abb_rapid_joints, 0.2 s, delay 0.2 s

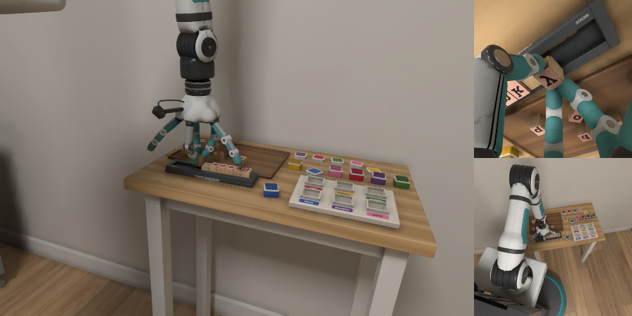R joints -5 56 116 2 6 -24, 476 41 51, 3 1 -100, 89 46 3, 19, tips 0 -26 147, 112 -36 129, 7 11 147, -7 11 147, -112 -36 129. Torso joints 863. Base. Camera 18 -550 328, 66 66 -36, 72 -69 4
MoveAbsJ [-5.3,55.5,116.4,1.9,6.2,-23.9], vmax, fine, tool0;
g_MoveTo 18.7;
Set_thumb [0.0,-26.2,146.6];
Set_index [111.9,-36.5,129.1];
Set_middle [6.8,11.0,147.0];
Set_ring [-6.5,11.1,147.1];
Set_little [-111.9,-36.5,129.1];
Set_torso [863.4];
Set_base [0.0,0.0,0.0];

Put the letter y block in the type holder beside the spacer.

MoveAbsJ [-4.9,56.7,116.9,5.4,2.5,-27.6], vmax, fine, tool0;
g_MoveTo 3.4;
Set_thumb [0.0,-14.9,141.6];
Set_index [111.5,-36.0,129.6];
Set_middle [3.0,4.6,143.0];
Set_ring [-2.2,4.9,143.0];
Set_little [-111.5,-36.0,129.6];
Set_base [0.1,0.1,0.0];
